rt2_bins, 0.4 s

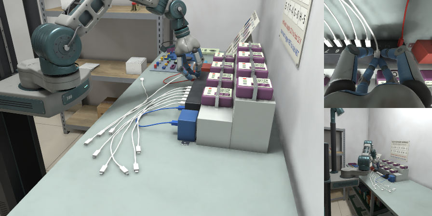R 560 315 896, 34 1 -94, 64 73 24, 22, tips 0 -30 158, 24 0 157, 0 10 157, -9 0 157. Base. Camera 743 -795 1276, -26 86 -44, 96 28 -1

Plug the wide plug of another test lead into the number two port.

0 126 128 126 131 83 127 245 128 128 127 130 128 128 128 128 128 128 128 128 128 128 128
